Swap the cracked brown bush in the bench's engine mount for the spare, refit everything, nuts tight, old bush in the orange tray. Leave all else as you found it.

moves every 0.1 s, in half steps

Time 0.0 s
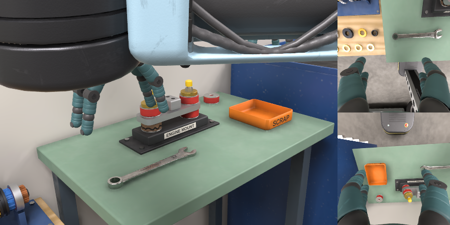C520 R549534435500600500419500441112t519434631i519566631m481566631r481434631e625465433 L480545376500600500581500559112t519566631i519434631m481434631r481566631e484500301

R504498499 L504498499
R516494498500484500500 L516490502500484500500
R536488495500460500500 L539478506500460500500
R554484494500438500500 L560466509500440500500
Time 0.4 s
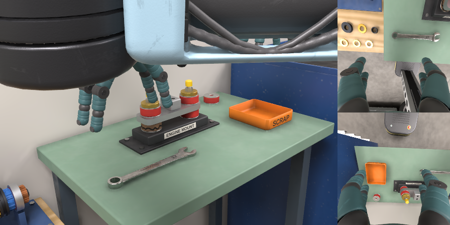C520 R552532435500600500429500430112t519434631i519566631m481566631r481434631e627465434 L483543377500600500571500570112t519566631i519434631m481434631r481566631e484500301

R564480493500428500500 L572460512500430500500
R566480492500426500500 L574458511500424500500
R564480493500426500500 L574458511500422500500
R562480493500426500500 L572458512500422500500
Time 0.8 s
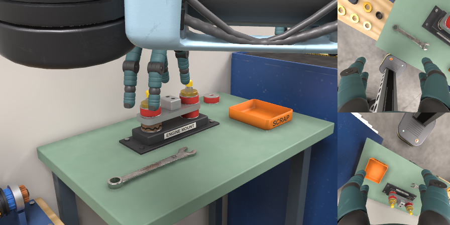C520 R564529434499600500468500405112t519434631i519566631m481566631r481434631e639465437 L496536379500600500531500595112t519566631i519434631m481434631r481566631e484498305

R562480493500426498500 L572458512500422500500
R564480493500426498500 L574460511500422498500e502476538
R563480491500426498500 L574460511500422498500e504470540
R563480491500426500500 L572460512500424498500
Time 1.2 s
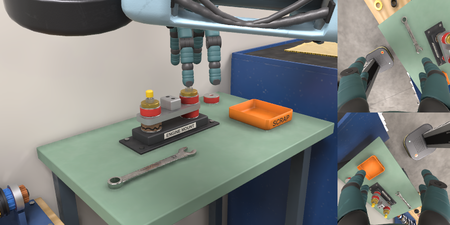C520 R575525432499600500515501401112t519434631i519566631m481566631r481434631e650467439 L509529382500600500483500599112t519566631i519434631m481434631r481566631e484493311

R562480493500426498500 L570460510500424500500
R558480494500430498500 L564464509500432500500
R551482492500438498500e544510498 L554470508500442498500
R538488495500456498500 L537480505500460498500
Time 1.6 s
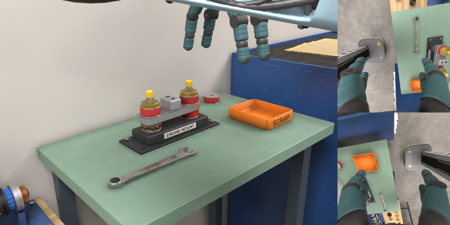C520 R584522431499600500551501414112t519434631i519566631m481566631r481434631e660470439 L519523383499600500449499586112t519566631i519434631m481434631r481566631e486489318

R520494495500476498500 L518488501
hold
hold
hold
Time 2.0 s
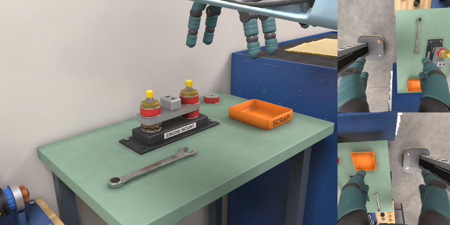C520 R586522431500600500560500420112t519434631i519566631m481566631r481434631e662470439 L522522384500600500441500581112t519566631i519434631m481434631r481566631e486488319

L502500498500500500500
hold
R504498497
hold
R504498497
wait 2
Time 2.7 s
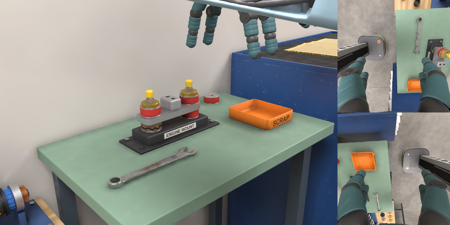C520 R586522431500600500559500420112t519434631i519566631m481566631r481434631e662470439 L522522384500600500441500581112t519566631i519434631m481434631r481566631e486488319

hold
B504501501
B512505502
B524509504
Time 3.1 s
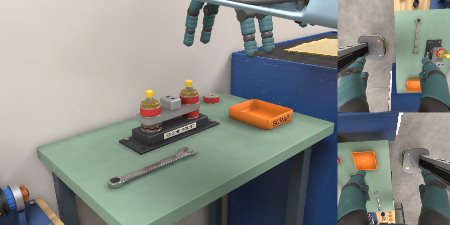C520 R584521432500600500560500420112t519434631i519566631m481566631r481434631e660470440 L519521385499600500441499581112t519566631i519434631m481434631r481566631e484488320

R492502501 B535513506
B543517508
B547519509
B548518509
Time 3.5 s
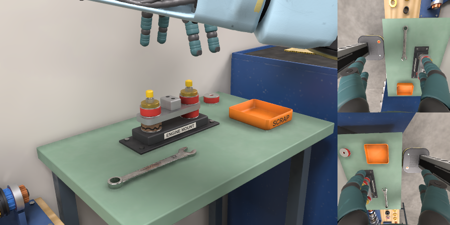C520 R562522443500600500562500421112t519434631i519566631m481566631r481434631e641470451 L499522394500600500439500579112t519566631i519434631m481434631r481566631e468488328

B545517508
R507496495500500502500 B538515507
B529511505
B517506503
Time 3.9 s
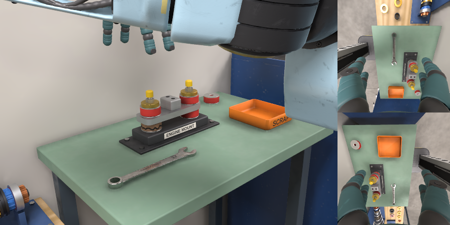C520 R547522450500600500563500422112t519434631i519566631m481566631r481434631e624470461 L485522400500600500437500578112t519566631i519434631m481434631r481566631e453488334

hold
hold
hold
hold
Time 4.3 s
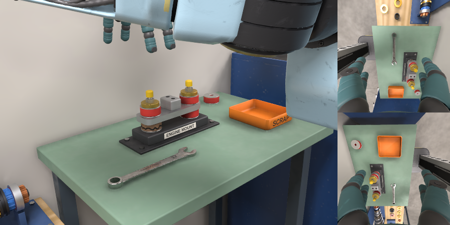C520 R548521450499600500563501422112t519434631i519566631m481566631r481434631e623470462 L485521400500600500437500578112t519566631i519434631m481434631r481566631e452488335

hold
hold
hold
hold
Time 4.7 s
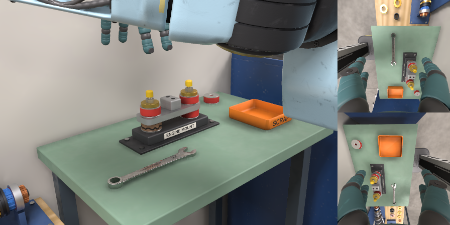C520 R546522451500600500563500422112t519434631i519566631m481566631r481434631e622470462 L484522401500600500437500578112t519566631i519434631m481434631r481566631e452488335

R496526503t500502500i500498500m500498500r500502500 L507512519t500498500i500502500m500502500r500497500
R488556512t500512500i500488500m500488500r500512500 L508530543t500488500i500512500m500512500r500488500
R479584519 L510548571t500488500i500512500m500512500r500488500
R475594524t500511500i500489500m500489500r500511500 L515558587t500489500i500511500m500511500r500489500
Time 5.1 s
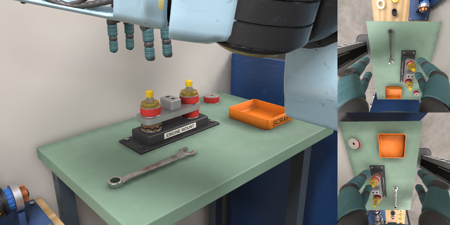C520 R544532453500600500563500422095t519445631i519556632m481556632r481444632e620473464 L486528409500600499437501578095t519555631i519444631m481444631r481556631e453489341

R477592522t500511499i500490499m500490499r500510499 L518564596t500489500i500511500m500511500r500489500
R480582517t500511500i500489500m500489500r500511500 L520564596t500489500i500511500m500511500r500489500
R484566512t500511500i500489500m500489500r500511500e475520510 L518562592t500489500i500511500m500511500r500489500
R487550510t500512500i500488500m500488500r500512500e480510505 L516558585t500489500i500511500m500511500r500489500
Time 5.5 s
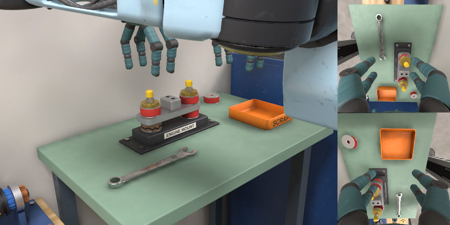C520 R540547457500600500563500422071t519457631i519544631m481544631r481456631e615478467 L489539427500600499437501578071t519543631i519456631m481456631r481544631e457493356

R493530505t500512500i500489500m500489500r500511500e486504502 L513550577t500489500i500511500m500511500r500489500
Rt500512500i500489500m500489500r500511500e494504501 L512544565t500489500i500511500m500511500r500489500
Rt500505500i500489500m500489500r500511500 L510534553t500495500i500511500m500511500r500489500
Rt500505500i500495500m500495500r500505500 L510528541t500495500i500505500m500505500r500495500
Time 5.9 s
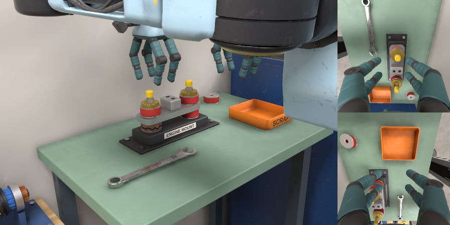C520 R539549458500600500563500422047t519469631i519532631m481532631r481468631e614478467 L491547439500600499437501578048t519532631i519468632m481468632r481532632e462496367

R501498496i500495500m500495500r500505500 L505516523t500496500i500505500m500505500r500495500
Rt500508499i500490498m500490498r500510498 Lt500491498i500511497m500511497r500489497
Rt500501500i500498500m500498500r500502500 Lt500498499i500502499m500502499r500498499
Li500501500m500501500
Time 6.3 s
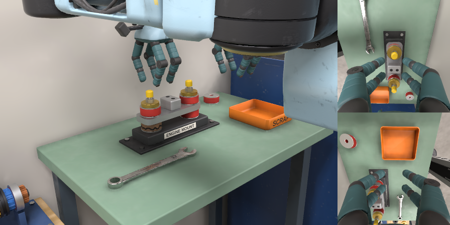C520 R539549457500600500563500422036t519474631i519526631m481526631r481474631e614478467 L491549441500600500437500578036t519526630i519474630m481474630r481526630e464497369

Lt500503501i500497501m500497501r500503501
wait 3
L502498498
hold
hold
L499516496t500495500i500505500m500505500r500495500
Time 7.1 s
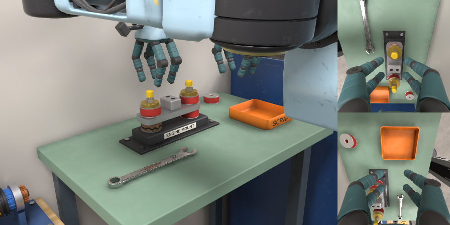C520 R539549457500600500563500422040t519472631i519529631m481529631r481471631e614478467 L491549441500600500437500578041t519529631i519472631m481472631r481529631e464497369

L499532496
L500540498t500495500i500505500m500505500r500495500
L500536498t500495500i500505500m500505500r500495500
L502524498t500495500i500505500m500505500r500495500
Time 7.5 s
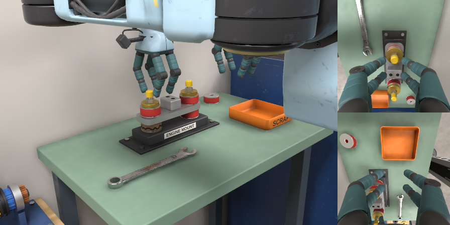C520 R539549457500600500563500422040t519472631i519529631m481529631r481471631e614478467 L491555441500600500437500578028t519522631i519477631m481477631r481523631e464500369

Lt500495500i500505500m500505500r500495500
Lt500495500i500505500m500505500r500495500
Lt500495500i500505500m500505500r500495500
Lt500497500i500505500m500505500r500495500
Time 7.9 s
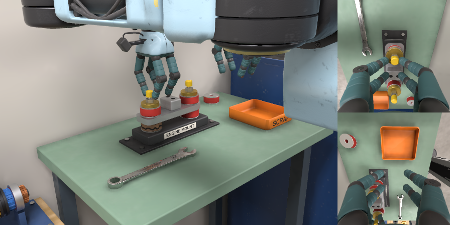C520 R539549457500600500563500422040t519472631i519529631m481529631r481471631e614478467 L491556441500600500437500578018t519517632i519483631m481483631r481517631e464500369

Lt500500499i500505500m500505500r500495500
Li500505500m500505500r500495500
Li500505500m500505500r500495500
Li500501500m500505500r500495500
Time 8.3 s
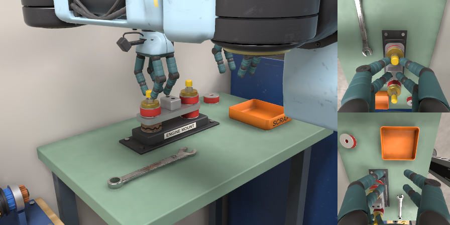C520 R539549457500600500563500422040t519472631i519529631m481529631r481471631e614478467 L491556441500600500437500578015t519518631i519487632m481489631r481511631e464500369

Lt500501500m500505500r500495500
Lm500505500r500495500
Lm500505500r500495500
Lt500493498i500513495m500511495r500490495
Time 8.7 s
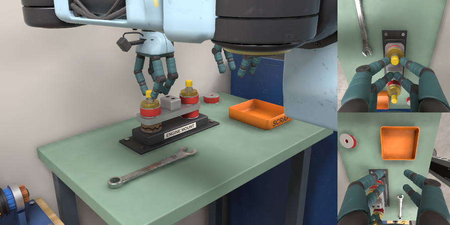C520 R539549457500600500563500422040t519472631i519529631m481529631r481471631e614478467 L491556441500600500437500578016t519519631i519487631m481493631r481507631e464500369

Lt500477489i500534479m500531478r500470478
Lt500466479i500547458m500543457r500457457
Lt500464475i500548451m500544450r500456451
Lt500465476i500547452m500544451r500456452
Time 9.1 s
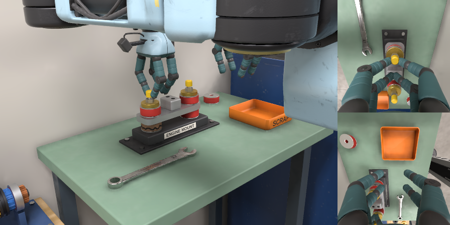C520 R540549458500600500563500422040t519472631i519529631m481529631r481471631e614478467 L492556441500600500437500578008t518515629i519490630m481496630r481504630e464500369

Lt500466478
L497494494
L497490496
L497488496
L497486496
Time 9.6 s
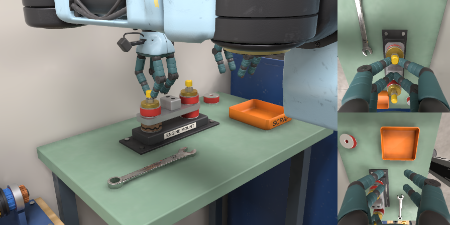C520 R539549458500600500563500422040t519472631i519529631m481529631r481471631e614478467 L491556441500600500437501578008t518514629i519490630m481496630r481504630e464500369

hold
L499492496
L499494496
L497494496
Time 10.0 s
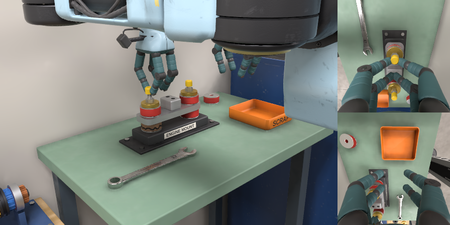C520 R539549457500600500563500422040t519472631i519529631m481529631r481471631e614478467 L491554441500600500437500578008t518514629i519490630m481496630r481504630e464500369

L499494496t501471483i500544460m500541460r500460461
L502492498t501476487i500540468m500536469r500464469
L502492498t500481492i500534477m500530478r500470478
L502494498t500486494i500528483m500524484r500476484
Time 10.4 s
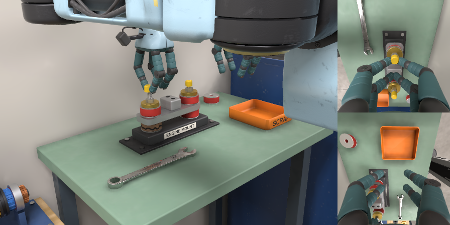C520 R539549457500600500563500422040t519472631i519529631m481529631r481471631e614478467 L491553441500600500437500578009t519515629i519490630m481495630r481505630e464499369

hold
hold
L500498498
hold
hold
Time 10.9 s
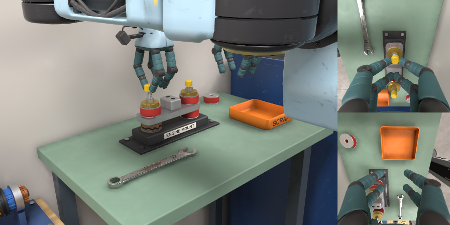C520 R539549457500600500563500422040t519472631i519529631m481529631r481471631e614478467 L491553441500600500437500578010t519516629i519490630m481495630r481505630e464499369

L502488498t500486495i500524486m500522486r500479487
L502476498t500490497i500519490m500516491r500484491
L501468496t500493499i500515493m500512494r500488494
L499470496t500495499i500512495m500509496r500491496
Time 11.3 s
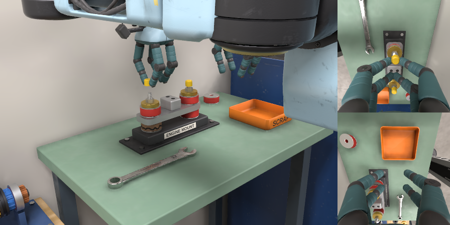C520 R539549457500600500563500422040t519472631i519529631m481529631r481471631e614478467 L491549441500600500437500578011t519517631i519490630m481494630r481505630e464497369

L500480498t500496499i500509496m500507496r500493497
L500490498t500496499i500507497m500506497r500495498
Lt500497499i500506498m500505498r500496498
Li500505498m500504498
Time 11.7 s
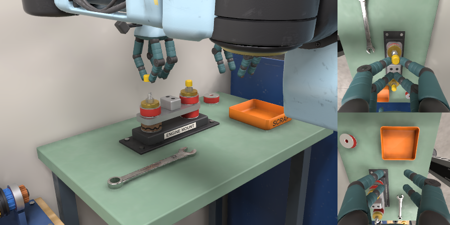C520 R539549457500600500563500422040t519472631i519529631m481529631r481471631e614478467 L491547441500600500437500578012t519518631i519490631m481494630r481506630e464496369

Li500504498r500497498
R497498496 L497500496500496500500m500503499r500497499
R477498495 L477502495500478500500
R452498493 L453504495500456500500t500498500
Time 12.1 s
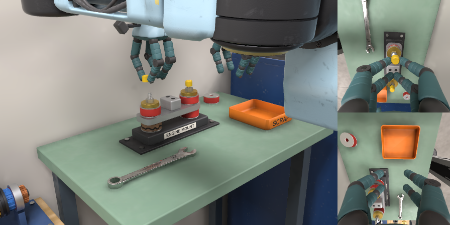C520 R537549457500600500563500422040t519472631i519529631m481529631r481471631e613478467 L489547441500600500431500573013t519518631i519489631m481493631r481506630e464497369

R426498489 L426504495500436500500
R409496487 L412506493502424500500
R407496485 L408510491502418500500
R411496485 L410518491500418500500t500496499i500505499m500505498r500496498
